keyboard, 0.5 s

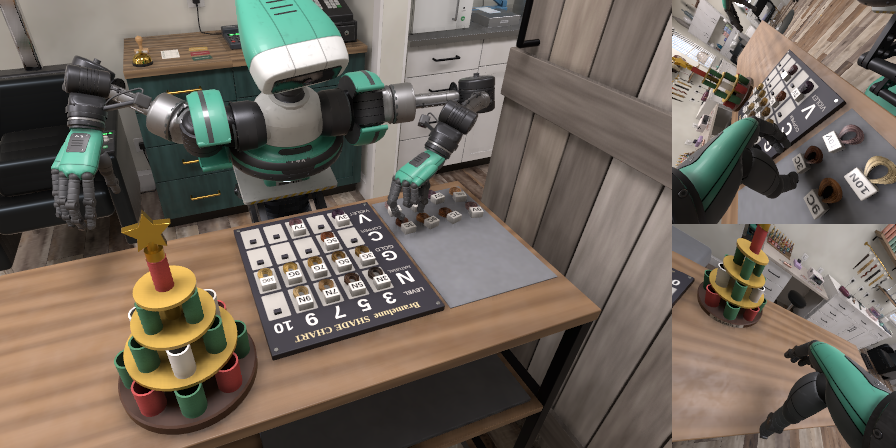R -437 479 709, 0 100 -1, -4 -1 -100, 96, tips 15 -12 123, 21 106 124, 4 106 125, -13 107 122, -28 104 102. L 164 584 841, 6 98 -17, 92 1 39, 37, tips 15 -21 124, 24 -73 126, 7 -73 125, -9 -40 66, -21 -39 59. Base. Camera 1503, 0 60 80, 100 0 0

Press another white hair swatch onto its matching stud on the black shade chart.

L> d1 f25 s1 e1 x5 thumb 0 -3 0 index 0 6 0 middle 0 4 0
